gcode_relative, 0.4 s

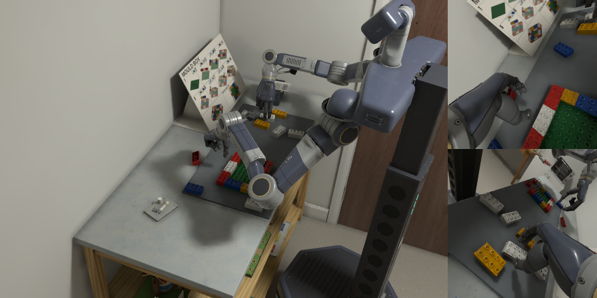R 539 -196 49, 0 0 -100, -41 91 0, 39, tips 15 20 124, 23 73 125, 6 74 125, -9 40 66, -21 39 59. L 524 190 85, -9 -6 -99, -92 39 6, 39, tips 15 -20 124, 24 -74 125, 6 -74 126, -10 -40 66, -21 -39 59. Base. Camera -300 1441 1269, 43 -66 -62, -83 -56 3

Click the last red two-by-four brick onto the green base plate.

T1 G91 G1 X0.0 Y0.0 Z0.0 A0.0 B0.0 C0.0 S38.6
T2 G91 G1 X28.1 Y8.4 Z-1.5 A0.1 B4.9 C16.1 S39.5
